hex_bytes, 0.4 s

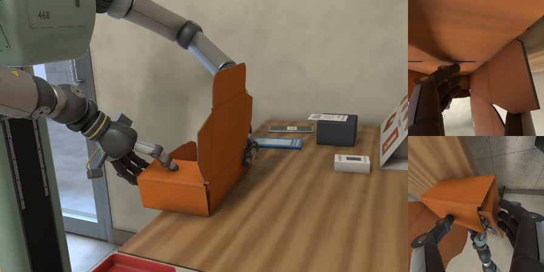R -119 296 781, 65 71 27, -69 40 61, 84, tips 0 -51 145, 23 50 147, 0 50 146, -23 51 147. L 59 335 911, -10 55 -83, 97 -13 -21, 47, tips 0 29 145, 23 -38 146, 0 -36 146, -23 -36 146. Base. Camera 1135, -1 28 96, 100 5 0

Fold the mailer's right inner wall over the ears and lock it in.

84E81E8864078FF6825528007F47FE800800800800800800800800800800800800800800800BE3800800800800800800800800800800800800800800800
